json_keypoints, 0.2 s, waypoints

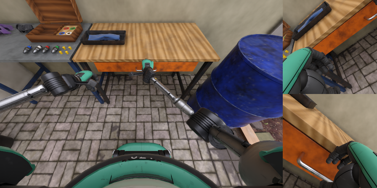R 686 -24 755, 49 0 -87, 87 1 49, 43, tips 15 20 124, 21 74 125, 4 83 126, -13 75 122, -27 77 109. L 461 257 840, 15 -1 -99, -99 0 -15, 39, tips 15 -20 125, 21 -74 125, 4 -74 125, -13 -75 122, -28 -76 109. Base. Head 0 49. Camera 142 0 1256, 54 0 -84, 0 -100 0
{"right": {"points": [627.2, -24.2, 859.3, 658.9, -24.3, 739.3, 714.0, -23.3, 770.6], "thumb": [14.7, 20.0, 124.5], "index": [21.1, 73.9, 125.4], "middle": [3.7, 82.9, 126.2], "ring": [-12.6, 74.6, 121.9], "little": [-27.3, 76.6, 109.1]}, "left": {"points": [443.7, 257.7, 958.2, 432.1, 256.8, 835.2, 490.8, 257.0, 843.9], "thumb": [14.9, -19.8, 124.6], "index": [21.3, -73.9, 125.4], "middle": [4.2, -74.2, 125.3], "ring": [-12.6, -74.6, 121.5], "little": [-27.7, -76.5, 109.4]}, "base": [0.0, 0.0, 0.000], "head": [0.001, 0.852]}

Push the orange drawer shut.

{"right": {"points": [607.6, -29.1, 880.5, 638.5, -29.4, 759.8, 696.3, -28.3, 793.0], "thumb": [14.7, 15.0, 124.5], "index": [21.1, 78.9, 125.4], "middle": [3.7, 78.9, 125.2], "ring": [-12.6, 79.5, 121.9], "little": [-27.3, 81.6, 109.1]}, "left": {"points": [442.1, 256.7, 958.1, 431.6, 255.8, 834.9, 490.3, 256.1, 844.3], "thumb": [15.0, -19.6, 124.6], "index": [21.2, -74.0, 125.3], "middle": [4.2, -74.3, 125.3], "ring": [-12.6, -74.5, 121.5], "little": [-27.7, -76.6, 109.4]}, "base": [-0.1, 0.0, 0.000], "head": [0.006, 0.854]}
